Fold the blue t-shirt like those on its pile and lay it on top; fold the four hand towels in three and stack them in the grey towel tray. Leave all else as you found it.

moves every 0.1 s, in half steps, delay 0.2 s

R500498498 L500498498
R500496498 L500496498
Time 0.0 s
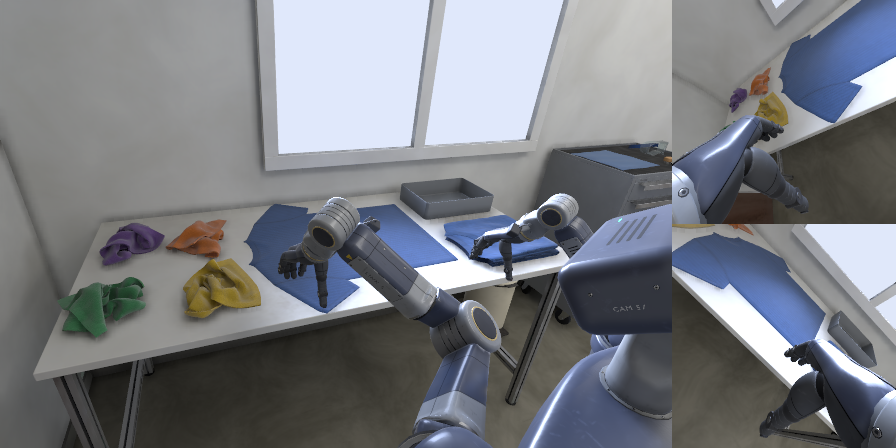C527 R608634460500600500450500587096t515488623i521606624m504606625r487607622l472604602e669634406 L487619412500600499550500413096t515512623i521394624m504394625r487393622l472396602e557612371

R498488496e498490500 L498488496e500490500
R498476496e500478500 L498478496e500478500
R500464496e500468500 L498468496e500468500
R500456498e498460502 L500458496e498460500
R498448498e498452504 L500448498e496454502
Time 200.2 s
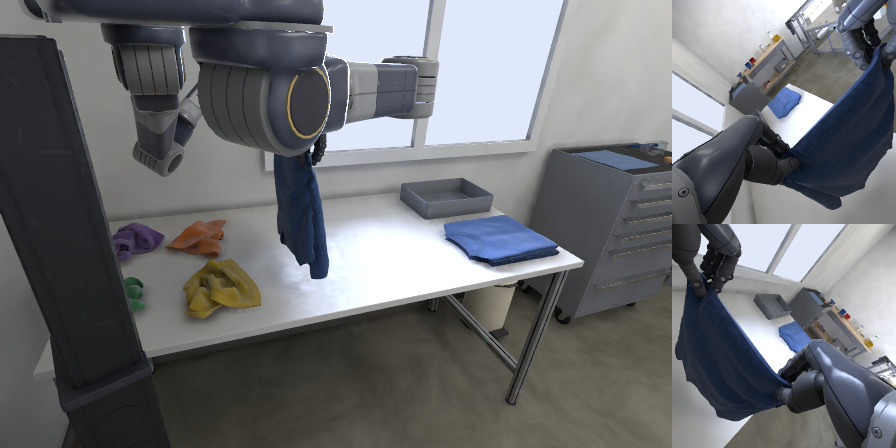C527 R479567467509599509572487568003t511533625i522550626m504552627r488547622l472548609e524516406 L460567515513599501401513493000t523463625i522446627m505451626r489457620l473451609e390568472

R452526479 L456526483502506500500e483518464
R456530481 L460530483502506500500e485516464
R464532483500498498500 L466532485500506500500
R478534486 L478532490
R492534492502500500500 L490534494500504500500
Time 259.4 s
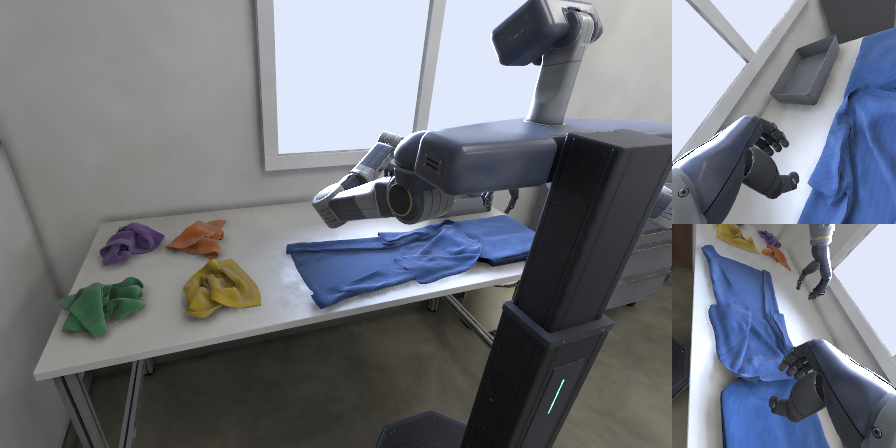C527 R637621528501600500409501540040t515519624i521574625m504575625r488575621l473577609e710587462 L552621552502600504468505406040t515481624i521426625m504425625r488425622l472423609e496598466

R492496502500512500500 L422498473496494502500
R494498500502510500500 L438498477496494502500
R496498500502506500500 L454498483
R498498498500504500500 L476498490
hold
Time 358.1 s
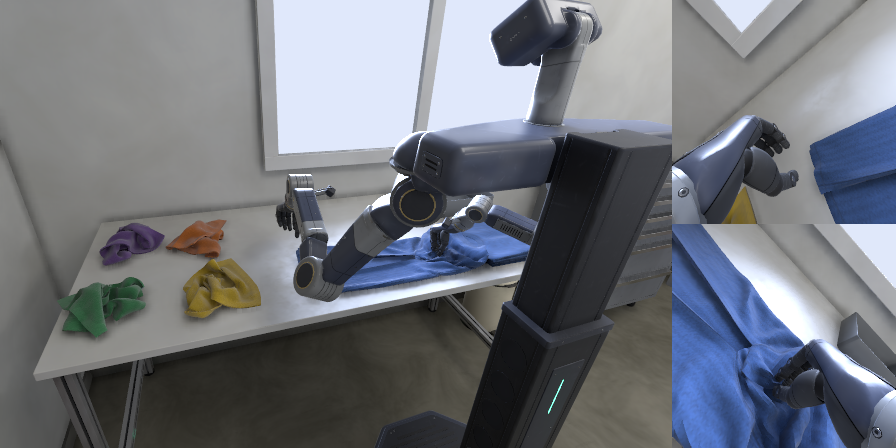C527 R593663526500600500449499586001t515536626i522552626m504552627r487547622l472550609e673631464 L469644520499600503533503406035t515478624i521429625m504428626r488428622l472426609e492623423

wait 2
Rm500484491
Ri496473486
hold
Rm500483491
Rt506546473
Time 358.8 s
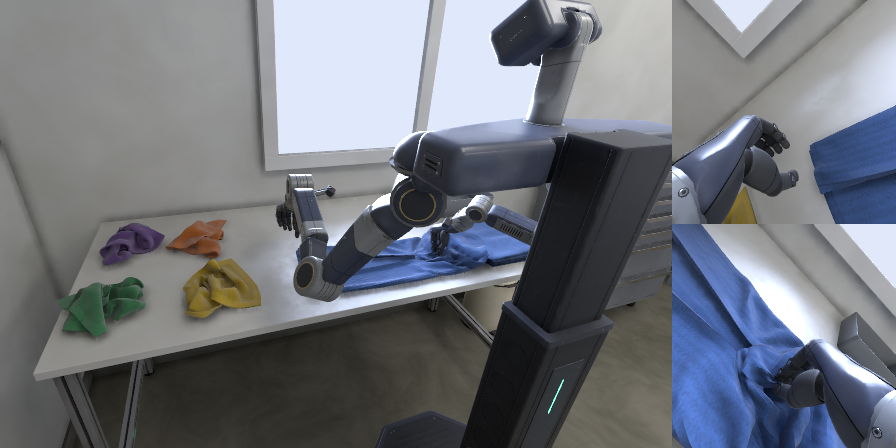C527 R593663526500600500449500586000t516538625i522552626m505552627r487547622l472549609e673631464 L469644520499600503533503406035t515478624i521429625m504428626r488428622l472426609e492623423

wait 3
R502496498
R500482500
R498468504
R494462506500502500500
R494464508
R494464512500502500500
R494466516500504500500
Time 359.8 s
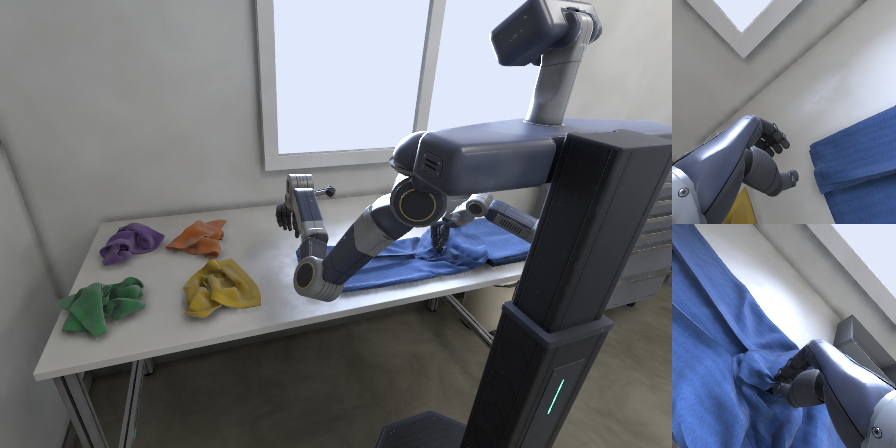C527 R592657528500600500450500586000t516538625i522552626m505552627r487546622l472549609e670631468 L469644520499600503533503406035t515478624i521429625m504428626r488428622l472426609e492623423

R492468520
R492470522500504500500
R492470526500504500500
R490474526500504500500
R494484516
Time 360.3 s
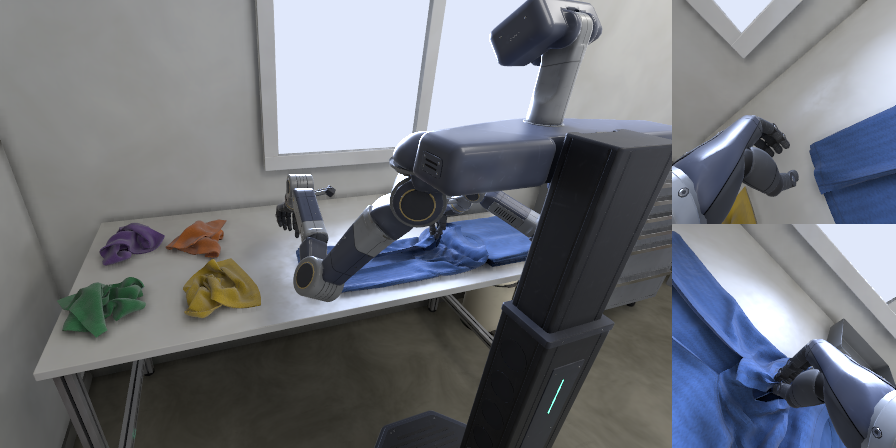C527 R590648533500600500452500588000t516538625i522552626m505552627r487546622l472549609e666629479 L469644520499600503533503406035t515478624i521429625m504428626r488428622l472426609e492623423

R498494504
hold
hold
hold
hold
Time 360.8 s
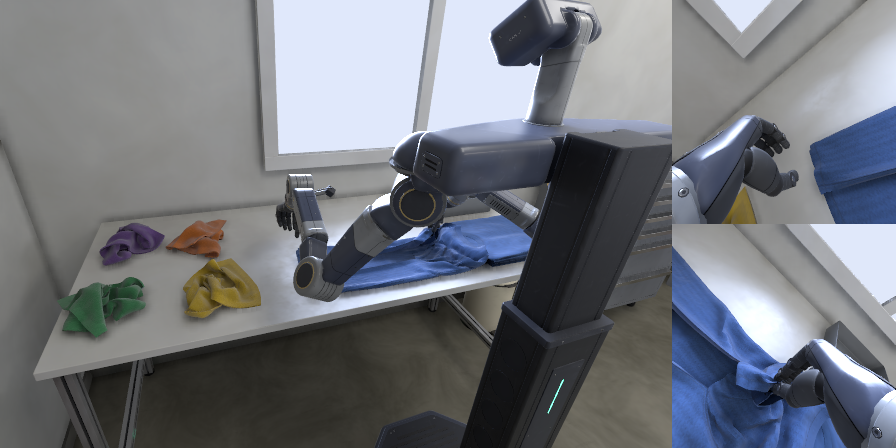C527 R589645536500600500453500589000t516538625i522552626m505552627r487546622l472549609e665627483 L469644520499600503533503406035t515478624i521429625m504428626r488428622l472426609e492623423

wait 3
R498482510502502502500e500486522
R492466522504504502500
R488462528504504502500
R486464530504504502500
R486466530504504502500
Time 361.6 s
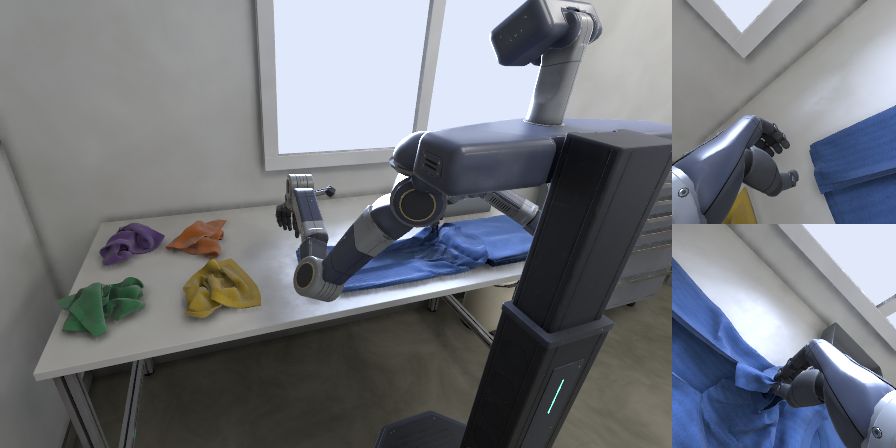C527 R587641540499600502455498589000t516538625i522552626m505552627r487546622l472549609e665624489 L469644520499600503533503406035t515478624i521429625m504428626r488428622l472426609e492623423

R488470530504504502500
R487474534506504504500i496472485
R485478536508506504500
R485484538506506502500
R485486538506506502500
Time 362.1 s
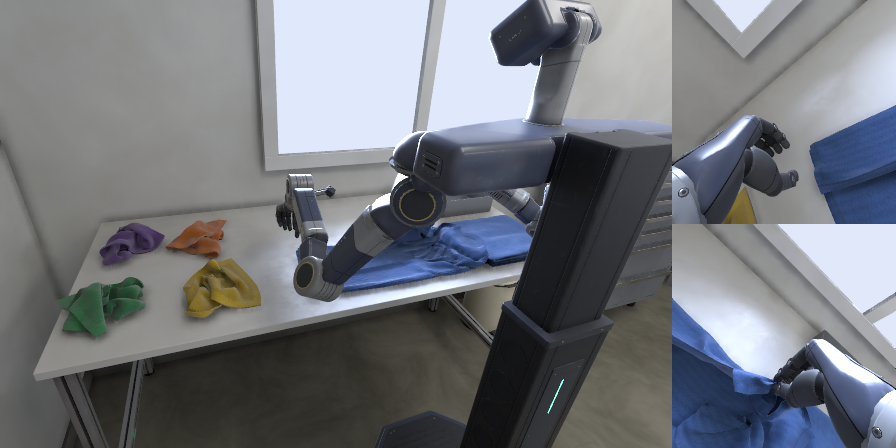C527 R583633549497600506459493591000t516538625i522552626m505552627r487546622l472549609e661619498 L469644520499600503533503406035t515478624i521429625m504428626r488428622l472426609e492623423

R490490522e494486516
R498496504502502502500
hold
hold
hold
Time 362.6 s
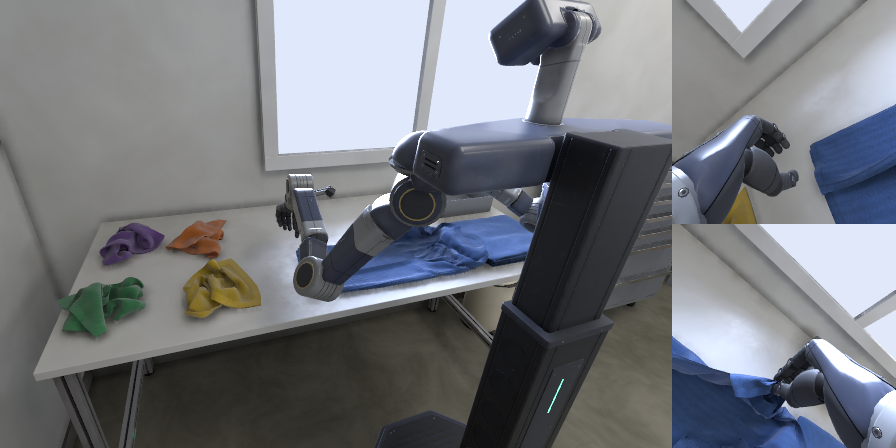C527 R580630556496599509463490592000t516538625i522552626m505552627r487546622l472549609e659616501 L469644520499600503533503406035t515478624i521429625m504428626r488428622l472426609e492623423

hold
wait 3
L502498498 B503500500
B512500500
B524500500
B535500500
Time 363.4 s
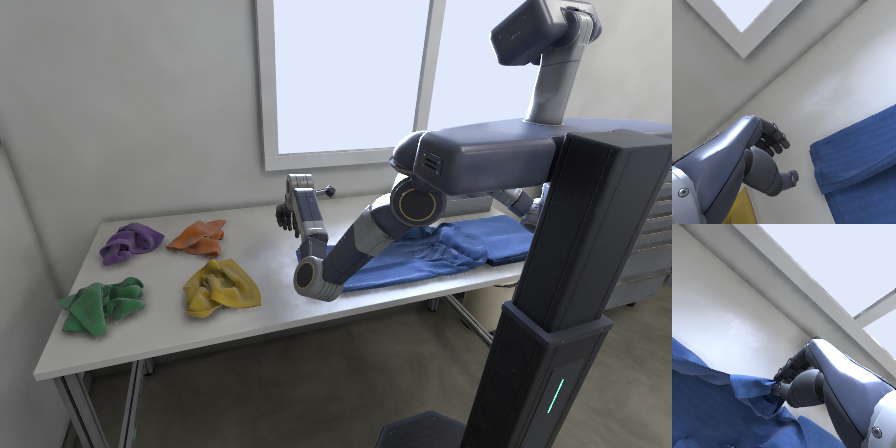C527 R580630556496599510463489592000t516538625i522552626m505552627r487546622l472549609e658616503 L469643520499600503533503406035t515478624i521429625m504428626r488428622l472426609e491623425

B542500500
R500502506 B544500500
B539500500
B529500500
B516500500
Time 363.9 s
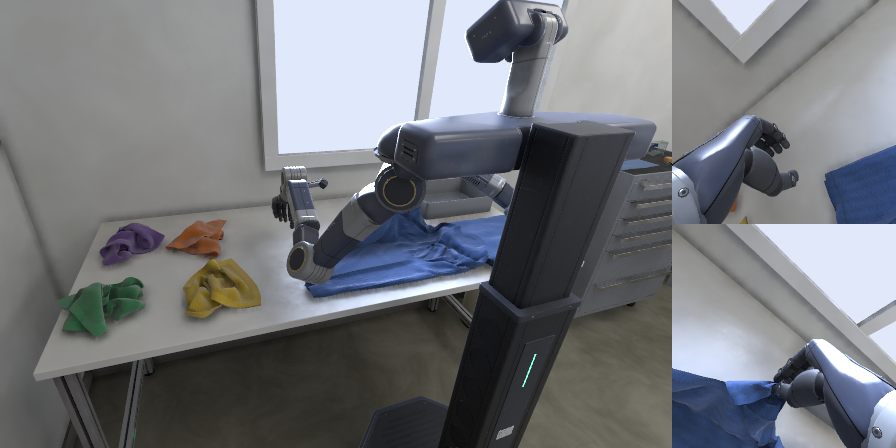C527 R573631577496600509463490592000t516538625i522552626m505552627r487546622l472549609e651616523 L462644541499600502533502406035t515478624i521429625m504428626r488428622l472426609e484623445

hold
hold
hold
L500502502500502500500
hold
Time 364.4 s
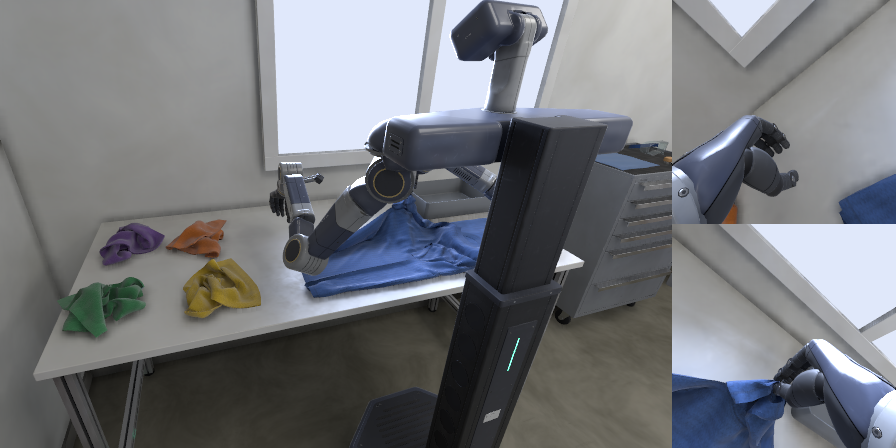C527 R571630581496599510463489592000t516538625i522552626m505552627r487546622l472549609e650616526 L461643545499600503533503406035t515478624i521429625m504428626r488428622l472426609e483623448

hold
hold
hold
hold
hold
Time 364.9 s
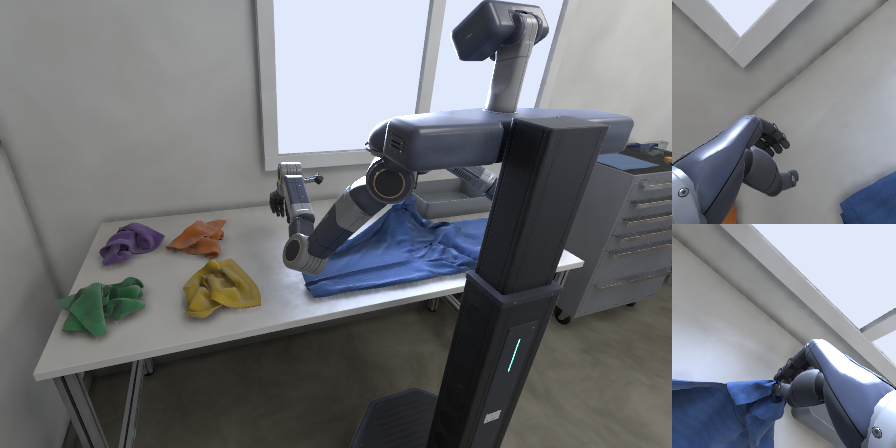C527 R571630582496599510463490592000t516538625i522552626m505552627r487546622l472549609e650616527 L460644546499600503533503406035t515478624i521429625m504428626r488428622l472426609e483623449

hold
hold
hold
hold
hold
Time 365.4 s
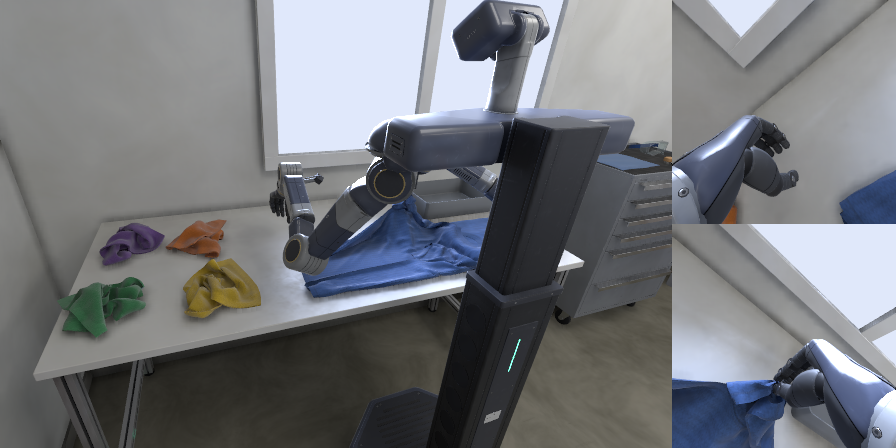C527 R571630582496599510463490592000t516538625i522552626m505552627r487546622l472549609e650616527 L460644546499600503533503406035t515478624i521429625m504428626r488428622l472426609e483623449

R498504506502500500500
R496512514504502502500
R494520520504502502500
R492524524506504502500
R490530528508504502500
R488534528508504504500
R490536526506504504500
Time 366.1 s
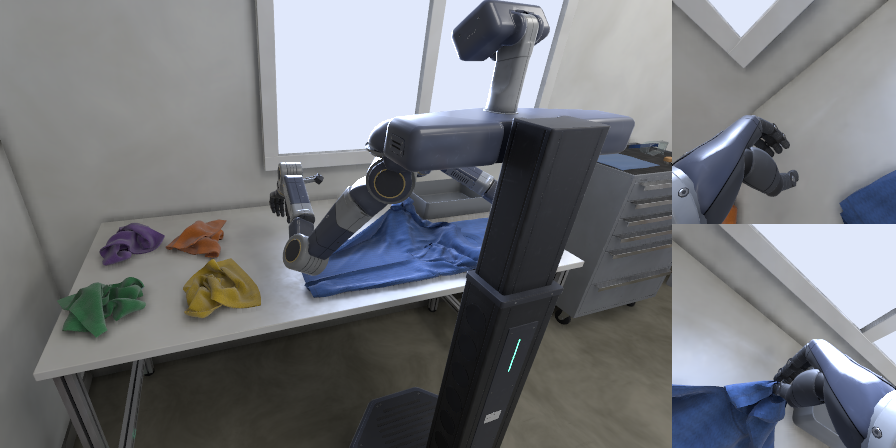C527 R569635588495599514465486593000t516538625i522552626m505552627r487546622l472549609e648618526 L460644546499600503533503406035t515478624i521429625m504428626r488428622l472426609e483623449

R492536526506504502500
R492536526506502502500
R492538522506500502500e494504498
R492542520506500502500e494502498
R494540522
